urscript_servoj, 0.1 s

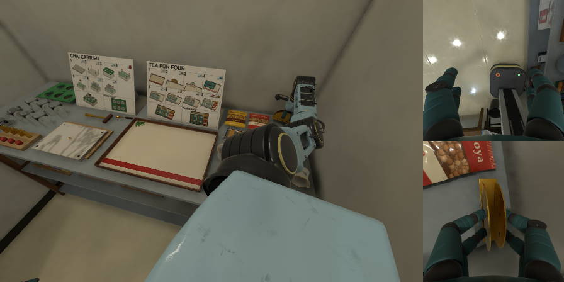R joints -42 48 89 49 40 -77 10, -34 -834 864, -3 -31 -95, -8 -95 31, 20, tips 19 -18 130, 19 18 130, -19 17 130, -19 -19 131. L joints 57 44 -64 106 -112 98 -35, 454 174 898, 0 0 -100, 0 -100 0, 112, tips 19 66 131, 19 -66 131, -19 -66 131, -19 66 131. Torso joints 703. Base. Head -67 49. Camera 82 -75 1401, 26 -60 -75, -92 -40 0
servoj([-0.7327, 0.8427, 1.5543, 0.8499, 0.6923, -1.3412, 0.1776]) # right
rq_move(210) # right
set_thumb([0.019, -0.018, 0.130]) # right
set_index([0.019, 0.018, 0.130]) # right
set_middle([-0.019, 0.017, 0.130]) # right
set_ring([-0.019, -0.019, 0.131]) # right
servoj([0.9984, 0.7677, -1.1096, 1.8452, -1.9471, 1.7129, -0.6149]) # left
rq_move(0) # left
set_thumb([0.019, 0.066, 0.131]) # left
set_index([0.019, -0.066, 0.131]) # left
set_middle([-0.019, -0.066, 0.131]) # left
set_ring([-0.019, 0.066, 0.131]) # left
set_torso([0.703])
set_base([0.000, 0.000, 0.0000])
set_head([-1.1619, 0.8515])

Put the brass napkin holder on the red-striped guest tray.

servoj([-0.7671, 0.7158, 1.5392, 1.2144, 0.7104, -1.5081, 0.3320]) # right
rq_move(244) # right
set_thumb([0.019, -0.008, 0.126]) # right
set_index([0.019, 0.001, 0.123]) # right
set_middle([-0.019, 0.000, 0.123]) # right
set_ring([-0.019, 0.000, 0.123]) # right
servoj([0.9990, 0.7684, -1.1086, 1.8455, -1.9457, 1.7135, -0.6156]) # left
set_base([0.000, 0.000, 0.0005])
